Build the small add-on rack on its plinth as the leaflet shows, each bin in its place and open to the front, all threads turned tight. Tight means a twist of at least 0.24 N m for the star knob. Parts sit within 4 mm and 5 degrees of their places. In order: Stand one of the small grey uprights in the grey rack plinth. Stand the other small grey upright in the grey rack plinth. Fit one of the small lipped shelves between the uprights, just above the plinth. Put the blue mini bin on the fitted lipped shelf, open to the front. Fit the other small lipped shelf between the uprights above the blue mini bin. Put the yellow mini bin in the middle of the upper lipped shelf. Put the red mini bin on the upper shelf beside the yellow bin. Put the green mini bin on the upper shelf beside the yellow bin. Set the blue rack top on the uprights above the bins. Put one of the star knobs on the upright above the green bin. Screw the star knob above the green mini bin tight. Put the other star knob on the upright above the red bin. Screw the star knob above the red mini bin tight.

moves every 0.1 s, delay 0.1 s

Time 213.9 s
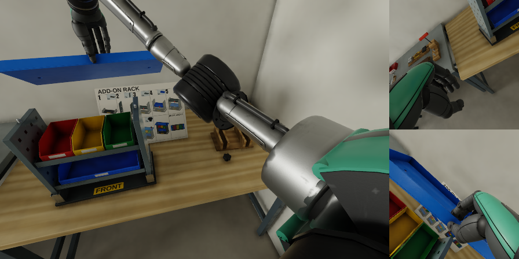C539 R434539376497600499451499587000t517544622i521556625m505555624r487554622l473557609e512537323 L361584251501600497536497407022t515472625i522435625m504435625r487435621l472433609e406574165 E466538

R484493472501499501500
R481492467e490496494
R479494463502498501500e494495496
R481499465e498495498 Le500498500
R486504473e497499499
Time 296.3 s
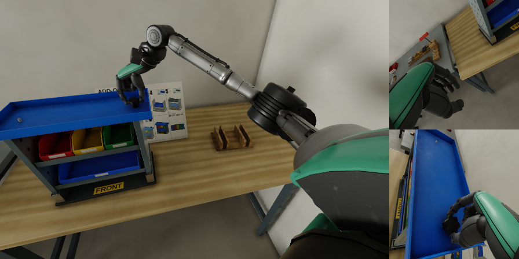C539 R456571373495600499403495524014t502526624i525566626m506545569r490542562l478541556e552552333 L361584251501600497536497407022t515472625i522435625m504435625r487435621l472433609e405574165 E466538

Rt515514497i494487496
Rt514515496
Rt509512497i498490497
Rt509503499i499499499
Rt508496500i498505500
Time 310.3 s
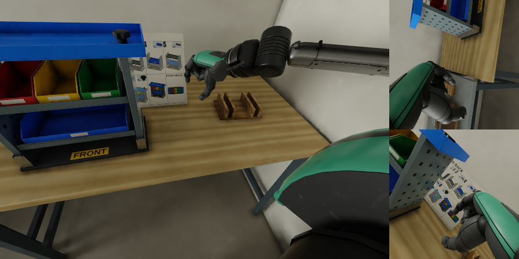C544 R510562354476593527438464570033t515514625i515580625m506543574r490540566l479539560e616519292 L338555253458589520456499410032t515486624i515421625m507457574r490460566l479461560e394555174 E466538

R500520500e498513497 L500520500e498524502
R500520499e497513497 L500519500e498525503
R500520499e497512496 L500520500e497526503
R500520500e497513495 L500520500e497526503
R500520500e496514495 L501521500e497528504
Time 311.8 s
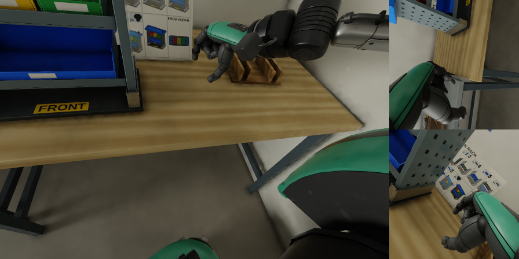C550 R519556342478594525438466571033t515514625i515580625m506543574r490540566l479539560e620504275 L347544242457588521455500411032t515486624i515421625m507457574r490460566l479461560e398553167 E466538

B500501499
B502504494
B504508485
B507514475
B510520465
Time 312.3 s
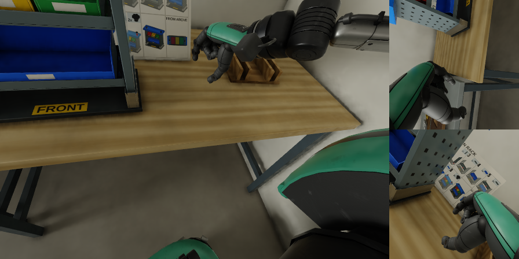C550 R519556342478594525438466571033t515514625i515580625m506543574r490540566l479539560e620504275 L347544242457588521455500411032t515486624i515421625m507457574r490460566l479461560e397553167 E466538

B513526456
B516530448
B518534441
B520537434
B522540427
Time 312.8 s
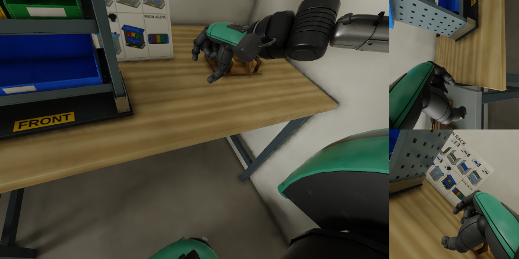C550 R519556342478594525438466571033t515514625i515580625m506543574r490540566l479539560e620504275 L347544242458588521455500411032t515486624i515421625m507457574r490460566l479461560e398553167 E466538

B524543422
B525546419
B526547416
B527548414
B527548414
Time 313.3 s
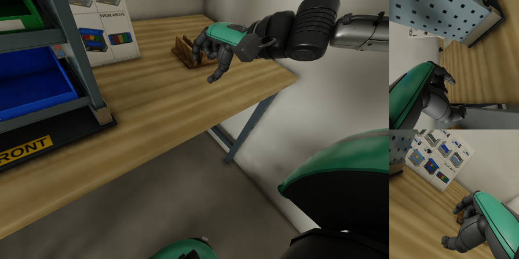C550 R519556342478594525438466571033t515514625i515580625m506543574r490540566l479539560e620504275 L347544242458588521455500411032t515486624i515421625m507457574r490460566l479461560e398553167 E466538

B526547415
B526546417
B525545420
B523543424
B521539429
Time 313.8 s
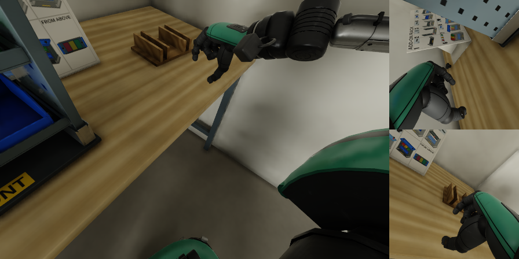C550 R519556342478594525438466571033t515514625i515580625m506543574r490540566l479539560e620504275 L347544242458588521455500411032t515486624i515421625m507457574r490460566l479461560e398553167 E466538

B519536436
B517532443
B515528451
B512523459
B509518469
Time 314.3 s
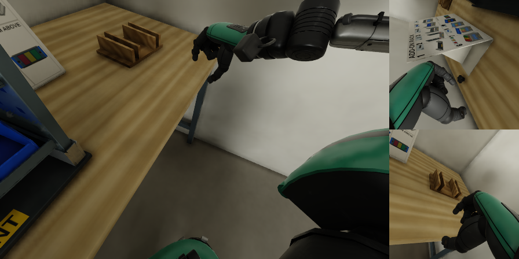C550 R519556342478594525438467571033t515514625i515580625m506543574r490540566l479539560e620504275 L347544242458588521455500411032t515486624i515421625m507457574r490460566l479461560e398553167 E466538

B506512478
B503507488
hold
hold
hold
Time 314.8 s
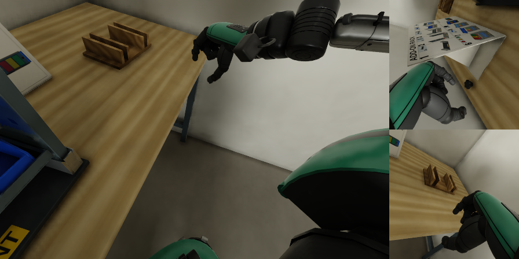C551 R519556342478594525438467571033t515514625i515580625m506543574r490540566l479539560e620504275 L347544242458588521455499411032t515486624i515421625m507457574r490460566l479461560e398553167 E466538

R500500500
hold
hold
hold
E502500
E516500
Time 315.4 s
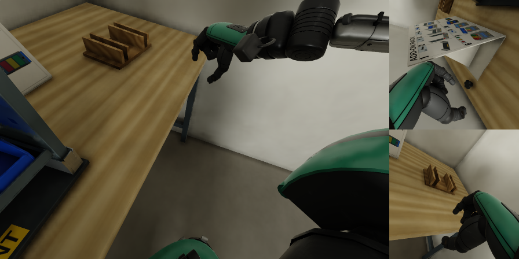C550 R519556342478594525438467571033t515514625i515580625m506543574r490540566l479539560e620504275 L347544242458588521455500411032t515486624i515421625m507457574r490460566l479461560e398553167 E466538

E543500
E578500
E611500
E636500
E648500
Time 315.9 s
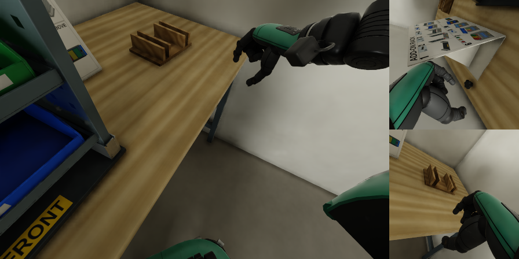C553 R546556335485594530458467584033t515514625i515580625m506543574r490540566l479539560e628504246 L355544280464588531435500424032t515486624i515421625m507457574r490460566l479461560e386553195 E481538

E648500
E634500
E609500
E573500
hold
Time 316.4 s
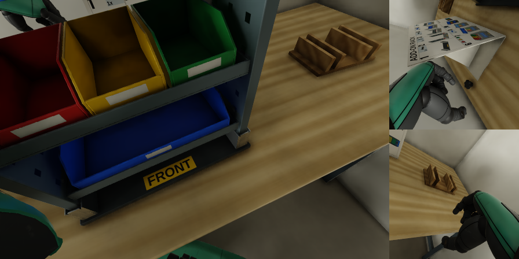C552 R605557284507594533521467592033t515514625i515580625m506543574r490540566l479539560e611505163 L423545365492588547401500484032t515486624i515421625m507457574r490460566l479461560e393554280 E522538

hold
hold
hold
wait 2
L498499500
L490493500500499500500
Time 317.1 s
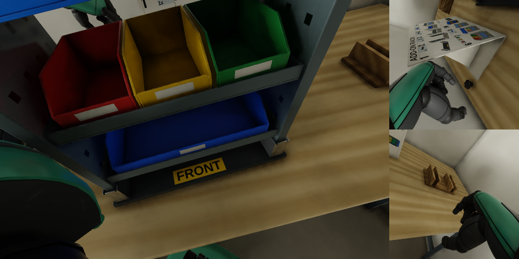C551 R612558271511594531533467588033t515514625i515580625m506543574r490540566l479539560e601505150 L442546375498588547400500497032t515486624i515421625m507457574r490460566l479461560e400555294 E530538

L480487501501499500500
L467482504502501500500
L460484508503505500500
L473501517504512500500
L495520526505517500500
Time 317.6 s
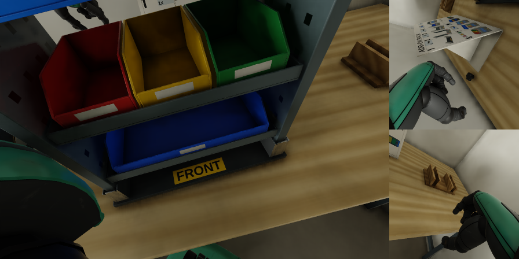C551 R612558271511594531533467588033t515514625i515580625m506543574r490540566l479539560e601505150 L430540377499587549400500499032t515486624i515421625m507457574r490460566l479461560e399550294 E530538

L517532529504516500500
L530534528503512499500
L538533525502507499500
L542532524502504500500
L545531524502501500500
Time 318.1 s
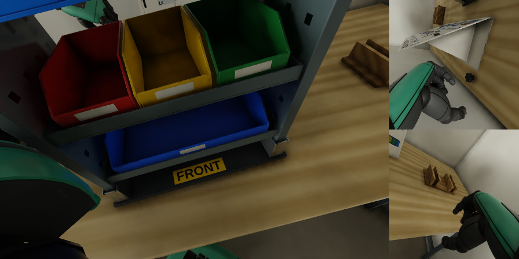C551 R612558270511594531533467588033t515514625i515580625m506543574r490540566l479539560e601505150 L438554390513584553403500523032t515486624i515421625m507457574r490460566l479461560e404549301 E530538

L548530524502498499500
L547527523502496499500
L543523520502495500500
L533517515502496500500
L522511510501497500500
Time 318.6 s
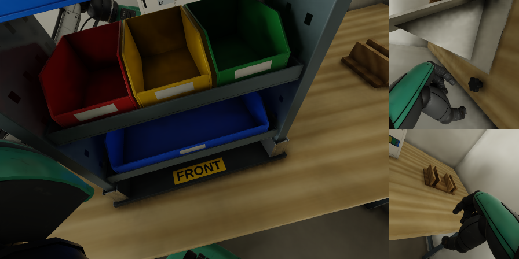C551 R612558270511594531533467588033t515514625i515580625m506543574r490540566l479539560e601505150 L461568402511582555402500520032t515486624i515421625m507457574r490460566l479461560e417556308 E530538

L511505505
L504501502
hold
hold
hold
Le493494498
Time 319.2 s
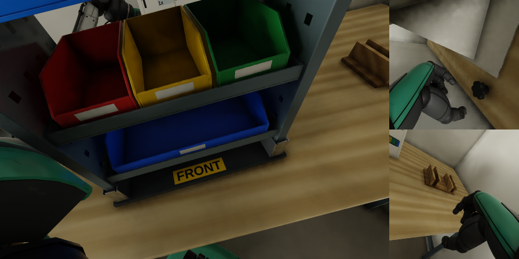C551 R612558271511594531533467588033t515514625i515580625m506543574r490540566l479539560e601505150 L467571405510582556402500518032t515486624i515421625m507457574r490460566l479461560e421558310 E530538

L500499500e488488498
Le487485498
Le488484498
Le488484497
Le491486498
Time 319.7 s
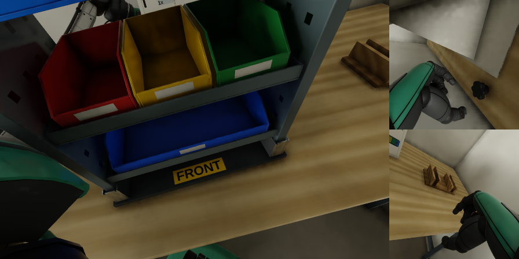C551 R612558270511594531533467588033t515514625i515580625m506543574r490540566l479539560e601505150 L468571405510582556402499518032t515486624i515421625m507457574r490460566l479461560e416552309 E530538

L500499500500500499500
hold
hold
hold
L498505496500493500500
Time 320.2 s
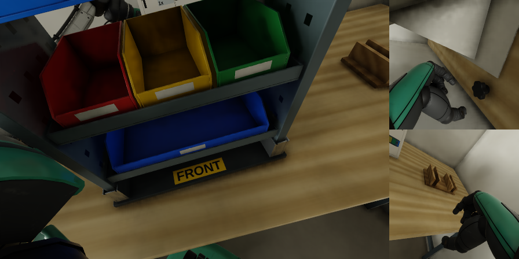C551 R612558271511594531533467588033t515514625i515580625m506543574r490540566l479539560e601506150 L468571405510582556402500518032t515486624i515421625m507457574r490460566l479461560e414549309 E530538

L497510493500488501500
L496517491500486501500
L498522492500488500500
L499524495500492500500
L499521498
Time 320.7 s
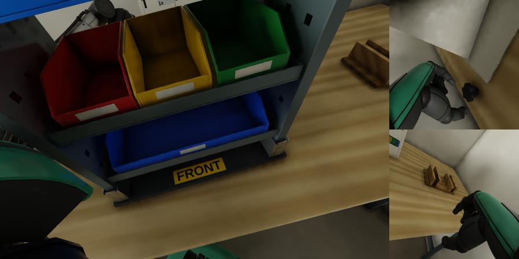C551 R612558271511594531533467588033t515514625i515580625m506543574r490540566l479539560e601506150 L466578402500582557400500500032t515486624i515421625m507457574r490460566l479461560e407549303 E530538

L500512499
hold
hold
L500500500
Lt500497500i500503500
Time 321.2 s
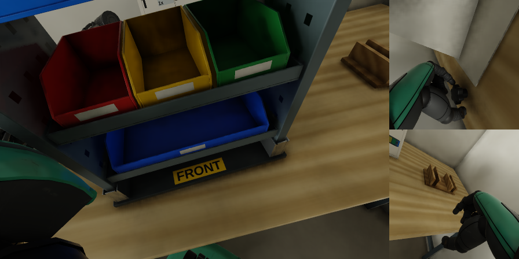C551 R612558271511594531533467588033t515514625i515580625m506543574r490540566l479539560e601505150 L466583402498582557400500497032t515486624i515421625m507457574r490460566l479461560e406550302 E530538

L500500500t500495500i500505500
Lt500495500i500505500
Lt500495500i500505500
Lt500496500i500505500
Lt500496500i500505500
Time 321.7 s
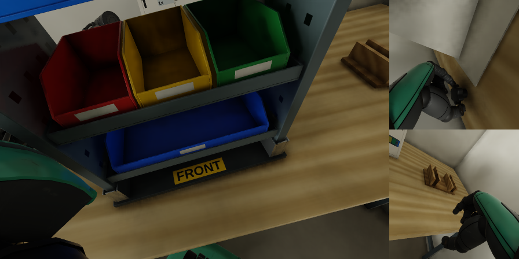C551 R612558271511594531533467588033t515514625i515580625m506543574r490540566l479539560e601505150 L466583402498582557400500497023t515480624i515427625m507457574r490460566l479461560e406550302 E530538

Lt500496500i500506500
Lt500496500i500506500
Lt500497499i501504499
Lt501490498i502510498m500500498r500500498l500499498
Lt501483496i502515496m500500497r500500497l500500497
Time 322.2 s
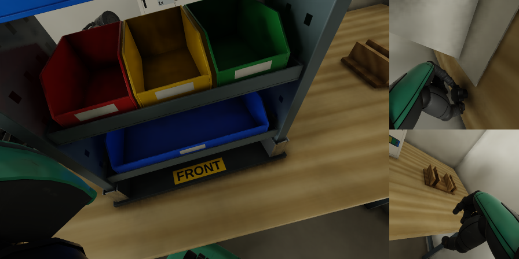C551 R612558271511594531533467588033t515514625i515580625m506543574r490540566l479539560e601505150 L466583402498582557400500497019t515478625i515431626m507457574r490460566l479461560e406550302 E530538

Lt501482495i502516495m500500497r500500497
Lt501481496i502518495m500500497r500500497l501500497
Lm500500497r500500497
L500498500m500500497r500500497l501499498
L500491500m500500497r500500497l500500498
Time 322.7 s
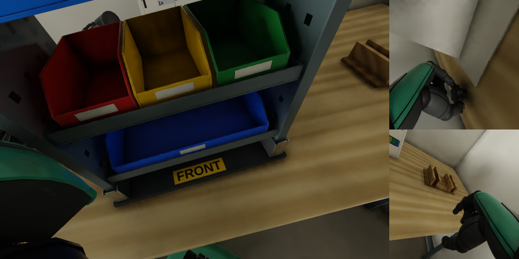C551 R612558271511594531533467588033t515514625i515580625m506543574r490540566l479539560e601505150 L466583402498582557400500497017t515476624i515432625m507456569r490460561l479461555e406550302 E530538

L500482500
L500473500m500500497r500499497l500500498
L500468500
L500472500m500500497l500499498
L500480499
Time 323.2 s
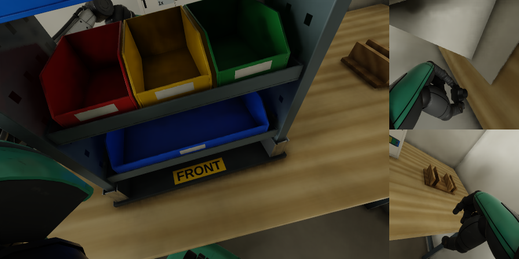C551 R612558271511594531533467588033t515514625i515580625m506543574r490540566l479539560e601505150 L466572402498582557400499497017t515476625i515432625m507456565r491459557l479460552e406548303 E530538

L500490500m500499498r499499499l500499499
L500496500
hold
Lr500498499l500499500
B499500501
B493498506
B482495517
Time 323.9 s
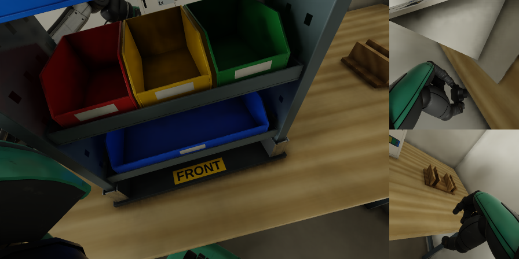C551 R612558271511594531533467588033t515514625i515580625m506543574r490540566l479539560e601505150 L466568402498582557400499497018t515476625i515432625m507455563r490457556l478458551e407547304 E530538

B468491530
L498495496500500499500 B455488541
B446485549
B440483555
B438481558
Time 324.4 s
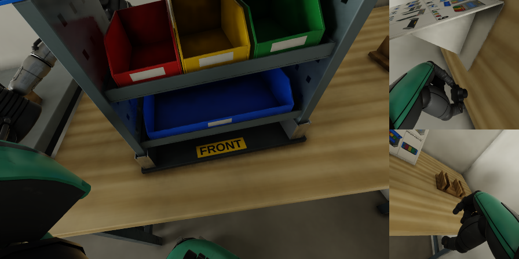C551 R612558271511594531533467588033t515514625i515580625m506543574r490540566l479539560e601505150 L466568402498583556400500497018t515476625i515432625m507455563r490457556l478458551e407547304 E530538

B439481557
B443483553
B450486547
B460489538
B472492526
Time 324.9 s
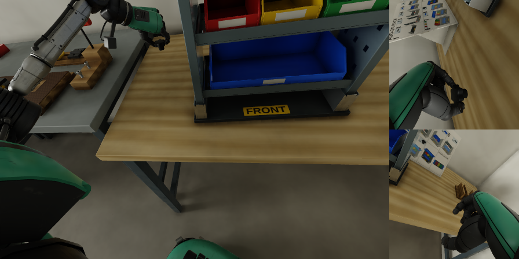C551 R612558271512594532533466588033t515514625i515580625m506543574r490540566l479539560e601506151 L466568402499582557400500497018t515476625i515432625m507455563r490457556l478458551e408547305 E530538

B486496513
hold
hold
hold
hold
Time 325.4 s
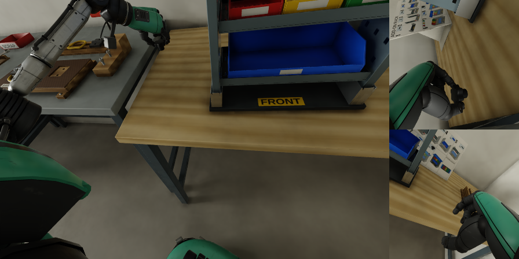C551 R612558270511594531533467588033t515514625i515580625m506543574r490540566l479539560e601505150 L466568402499583556400500497018t515476625i515432625m507455562r490457556l478458551e407547304 E530538

hold
hold
hold
hold
hold
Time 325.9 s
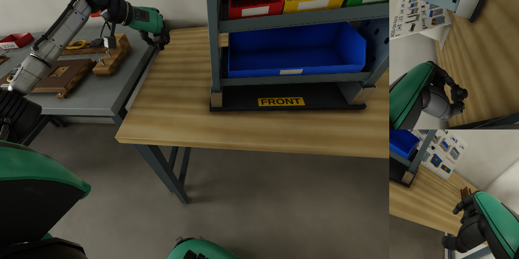C551 R612558271511594531533467588033t515514625i515580625m506543574r490540566l479539560e601505150 L466568402499583556400500497018t515476625i515432625m507455562r490457556l478458551e407547304 E530538

hold
E500496
E500477
E500446
E500411
E500385
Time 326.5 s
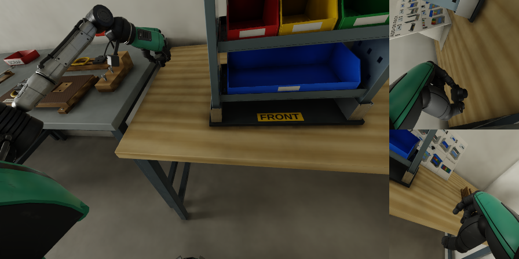C545 R612560269511594531533467588033t515514625i515580625m506543574r490540566l479539560e601508148 L466570400499583556400500497018t515476625i515432625m507455562r490457556l478458551e407549303 E530531

E500374
E500383
E500409
E500445
hold
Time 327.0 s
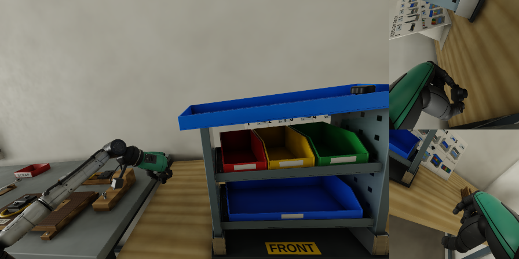C512 R610572266511594531534467588033t515514625i515580625m506543574r490540566l479539560e599520146 L464583398499583556400500498018t515476625i515432625m507455562r490457556l478458551e405561300 E530498

hold
hold
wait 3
R500499500 L500498500
R500494499e500496499 L500493499e502499500
R500486499e501490498 L500485499e504495499
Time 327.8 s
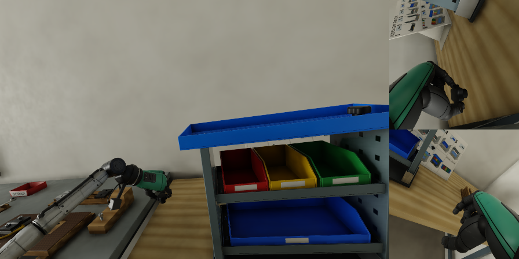C509 R610573267511594531534467588033t515514625i515580625m506543574r490540566l479539560e599521146 L464584398499583556400500498018t515476625i515432625m507455562r490457556l478458551e405563300 E530495

R499478498501500499500e503485497 L499477499501500500500e506489498
R499474498e505483497 L499473499e507484498
R500472498e505482497 L499472499e508482498
R500476500e506484499 L500476499500500500500e508482498
R500478501e506485499 L500479500e507481497
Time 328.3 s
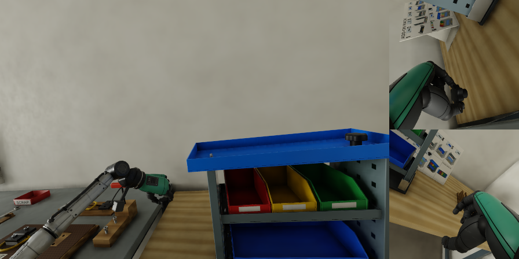C506 R613573271512594532534465588033t515514625i515580625m506543574r490540566l479539560e602525149 L468583404499582557400500498018t515476625i515432625m507455562r490457556l478458551e412568306 E530495

R500478500e505485499 L500479500e506480498
R500479500e505486499 L500479500e506480498
R500480500e505487500 L500480499e506481498
R500480500e504487500 L500481500e507481498
R500480500e504487500 L500481500e507480498
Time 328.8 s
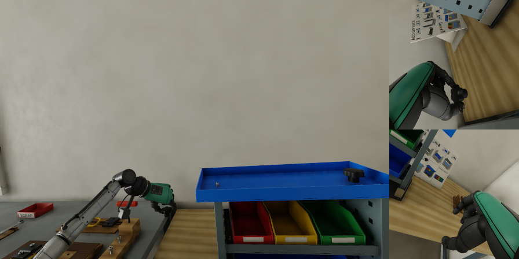C503 R617576277513594532534466587033t515514625i515580625m506543574r490540566l479539560e608532155 L472586410500582557400500499018t515476625i515432625m507455562r490457556l478458551e419572312 E530495

R500480500e504487500 L501481500e507479498
R500480500e504486500 L500480500e507478498
R500479500e503486501 L500479500499500500500e508478498
R501481500499500501500e503486501 L500481500e508479498
R501486501e503487502 L501487500e508482497
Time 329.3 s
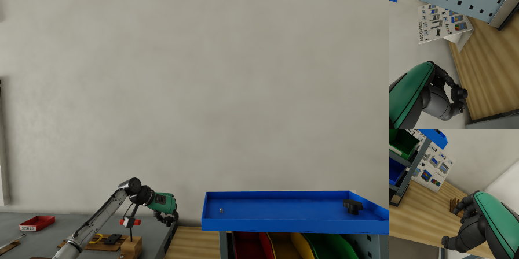C500 R620579282513594532535466587033t515514625i515580625m506543574r490540566l479539560e613538160 L476589416500582557400501499018t515476625i515432625m507455562r490457556l478458551e426575317 E530495

R500493501e502491502 Le506490498
hold
L500503500
hold
R500498500
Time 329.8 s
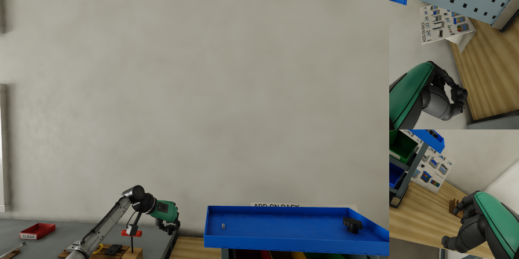C499 R622583285512594531535467588033t515514625i515580625m506543574r490540566l479539560e615542164 L478594419500583556400500499018t515476625i515432625m507455562r490457556l478458551e431577319 E530495

hold
L502492497500499500500
L506484494
L511471488500497501500
L516459483500496501500
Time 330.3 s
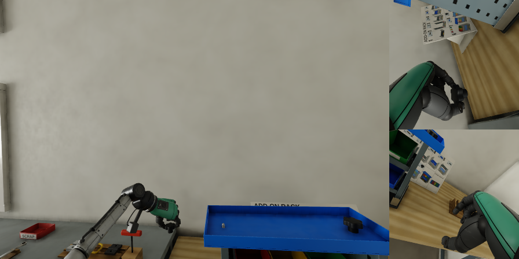C499 R622583285512594531535467588033t515514625i515580625m506543574r490540566l479539560e615541164 L479590418500582557400500499018t515476625i515432625m507455562r490457556l478458551e430576319 E530495

L520450478500494500500
L522445475500493500500
L522445473500492500500
L523446471499491500500
L524450468499489501500
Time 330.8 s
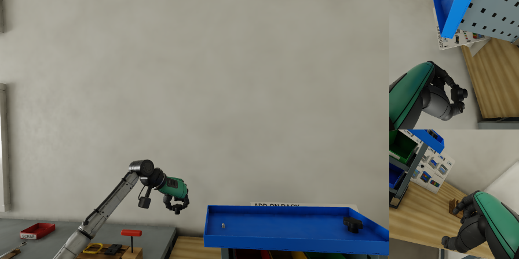C499 R622583285512594531535467588033t515514625i515580625m506543574r490540566l479539560e615541164 L489566407493582556401500488018t515476625i515432625m507455562r490457556l478458551e430571321 E530495

L527453465500487501500
L532464461500487501500
L536478458500488500500
L537494460499491500500
L535506465499494500500
